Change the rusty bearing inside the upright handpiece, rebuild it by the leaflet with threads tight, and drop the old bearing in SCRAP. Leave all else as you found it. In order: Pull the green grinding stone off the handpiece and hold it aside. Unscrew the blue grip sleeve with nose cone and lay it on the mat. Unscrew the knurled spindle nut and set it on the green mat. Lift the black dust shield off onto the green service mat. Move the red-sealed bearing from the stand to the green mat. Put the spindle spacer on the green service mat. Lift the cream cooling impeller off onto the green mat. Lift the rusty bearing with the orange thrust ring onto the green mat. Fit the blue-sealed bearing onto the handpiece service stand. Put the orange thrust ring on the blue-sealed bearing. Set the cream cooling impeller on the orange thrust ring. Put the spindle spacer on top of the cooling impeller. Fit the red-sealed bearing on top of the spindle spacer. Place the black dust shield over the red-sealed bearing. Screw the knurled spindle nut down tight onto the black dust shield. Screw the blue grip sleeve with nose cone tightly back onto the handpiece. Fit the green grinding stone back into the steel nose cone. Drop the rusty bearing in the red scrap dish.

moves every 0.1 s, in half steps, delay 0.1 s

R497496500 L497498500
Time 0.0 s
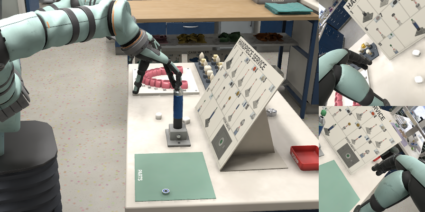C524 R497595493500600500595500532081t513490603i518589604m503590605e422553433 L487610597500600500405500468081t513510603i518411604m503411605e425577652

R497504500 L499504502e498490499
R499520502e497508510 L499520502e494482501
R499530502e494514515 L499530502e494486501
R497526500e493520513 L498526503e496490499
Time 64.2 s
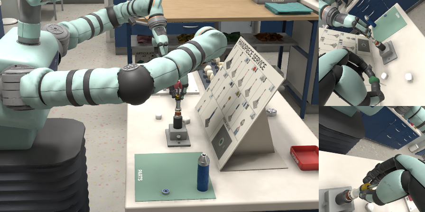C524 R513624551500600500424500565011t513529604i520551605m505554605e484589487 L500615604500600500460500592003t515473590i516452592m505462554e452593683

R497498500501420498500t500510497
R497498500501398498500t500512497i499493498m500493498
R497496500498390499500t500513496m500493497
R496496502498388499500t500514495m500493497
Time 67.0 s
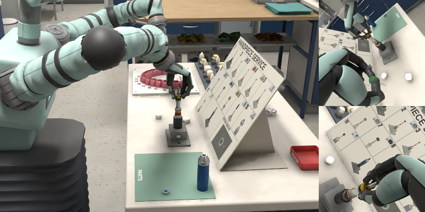C524 R513624551499600500598501518016t513525605i520552606m505554605e470561479 L500615604500600500460500592003t515473590i516452592m505462554e453593683

R497496500500614500500t500496499i500504499m500502500
R497496500498612499500
R497498500497612500500t500499500i500502500
R496498499499614502500t500501500
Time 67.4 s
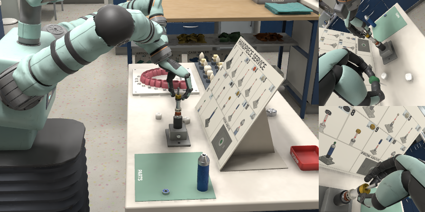C524 R514624551500600500578500437023t513521604i520556605m505556605e473556501 L500615604500600500460500592003t515473590i516452592m505462554e453593683

R496498499500614500500
R496498499500612500500
R497498498500612500500 Lt500497499
R497498498500612500500
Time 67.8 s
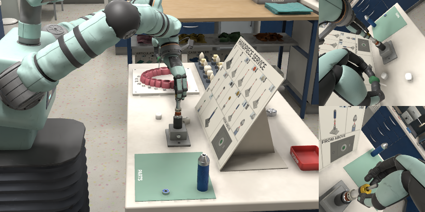C524 R513624552500600500502500400022t513522604i520557605m505556605e476560516 L500615604500600500460500592003t515473590i516452592m505462554e453593683

R497498498500610500500
R497498498500610500500
R498498496502612501500
R498498496502612501500
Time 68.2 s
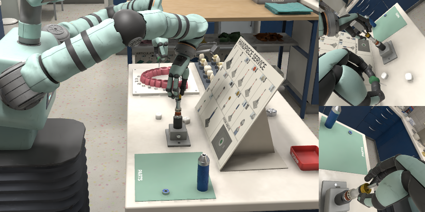C524 R513624552501600500425500434022t513522604i520557605m505556605e480568517 L500615604500600500460500592003t515473590i516452592m505462554e453593683

R498500496500612500500e530564433 Le502502497
R496500495500610500500
R496500495500612500500
R495498497503608500500t500502500i500498500m501498500
